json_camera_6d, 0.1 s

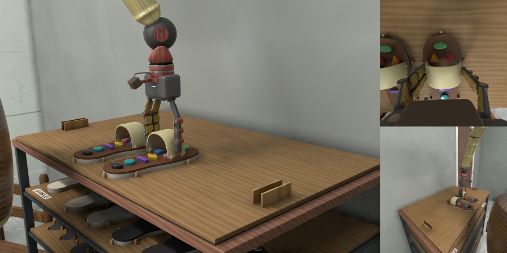R -65 42 1141, 3 97 24, 64 16 -75, 96. Base. Camera 369, -3 -97 -24
{"arm": {"position": [-0.065, 0.042, 1.141], "rotation": [0.770, -0.175, 0.613, 0.637, 0.164, -0.753], "gripper": 0.096}, "base": [0.000, 0.000, 0.000]}

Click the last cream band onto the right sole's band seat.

{"arm": {"position": [-0.065, 0.051, 1.144], "rotation": [0.772, -0.173, 0.612, 0.635, 0.164, -0.755], "gripper": 0.085}, "base": [0.000, 0.000, 0.000]}
